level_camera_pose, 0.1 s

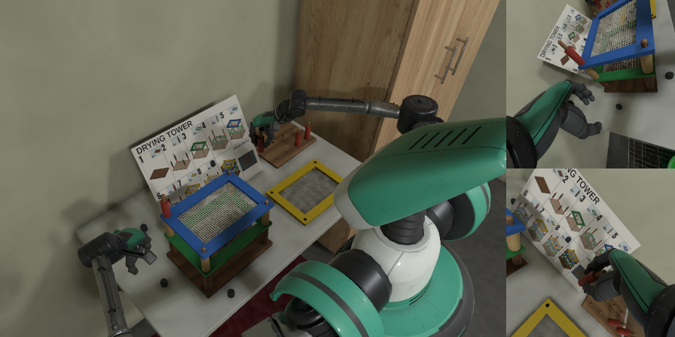R 44 935 1037, -1 100 0, -86 -1 52, 14, tips 15 33 124, 24 62 125, 6 62 125, -10 42 56, -22 42 51. L -276 947 596, -1 100 0, -18 -1 -98, 46, tips 15 -16 124, 24 -77 125, 6 -77 125, -10 -40 65, -21 -39 59. Base. Camera 1139, 1 71 70, 100 -2 0
R511734509499600500414499552014t500500500i500500500m500500500r500500500l500500500 L431737399499600500482499402046t500500500i500500500m500500500r500500500l500500500 B500500500

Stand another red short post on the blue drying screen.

R504727500499600500413499549000t502515496i499492497m501493497 Ll500500499
